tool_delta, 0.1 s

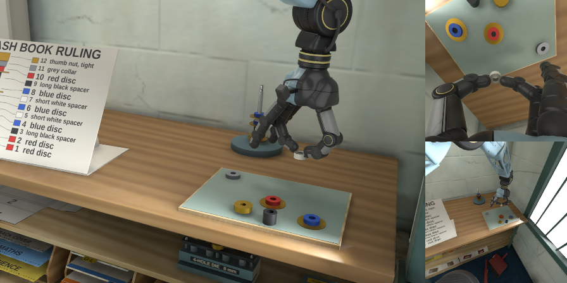R 193 287 816, -2 100 3, -67 -4 74, 16, tips 0 -22 158, 30 98 175, 0 18 160, -30 98 175. Base. Camera 385, 1 32 95, 100 -5 0

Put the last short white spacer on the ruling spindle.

R475543474500501500485t500505498i500499501m500493496r500499501 B500500500
